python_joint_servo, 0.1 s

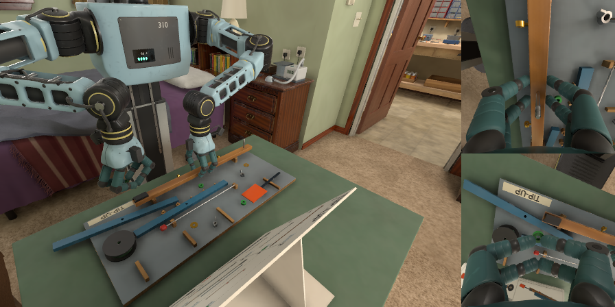R joints 77 66 -89 117 79 -82 -58, 416 -257 898, 0 0 -100, -34 94 0, 5, tips 19 -10 109, 19 11 109, -19 6 108, -19 -6 108. L joints 80 11 -107 94 -102 72 87, 385 -26 822, 0 0 -100, 100 0 0, 20, tips 18 18 131, 19 -18 131, -19 -18 131, -19 18 131. Torso joints 710. Base. Camera 884 -379 1274, -60 58 -54, 68 73 3
right.servo_j([1.337, 1.144, -1.561, 2.037, 1.387, -1.433, -1.011])
right.gripper.move(0.005)
right.move_thumb(0.019, -0.010, 0.109)
right.move_index(0.019, 0.011, 0.109)
right.move_middle(-0.019, 0.006, 0.108)
right.move_ring(-0.019, -0.006, 0.108)
left.servo_j([1.400, 0.190, -1.873, 1.645, -1.773, 1.251, 1.518])
left.gripper.move(0.020)
left.move_thumb(0.018, 0.018, 0.131)
left.move_index(0.019, -0.018, 0.131)
left.move_middle(-0.019, -0.018, 0.131)
left.move_ring(-0.019, 0.018, 0.131)
torso.move(0.710)
base.move(0.000, 0.000, 0.000)

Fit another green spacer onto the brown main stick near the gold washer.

right.gripper.move(0.000)
right.move_thumb(0.019, -0.007, 0.108)
right.move_index(0.019, 0.006, 0.106)
right.move_middle(-0.019, 0.005, 0.106)
right.move_ring(-0.019, -0.005, 0.106)
left.servo_j([1.403, 0.190, -1.870, 1.647, -1.769, 1.256, 1.516])
left.gripper.move(0.027)
left.move_thumb(0.018, 0.023, 0.130)
left.move_index(0.019, -0.022, 0.131)
left.move_middle(-0.019, -0.023, 0.131)
left.move_ring(-0.019, 0.023, 0.131)
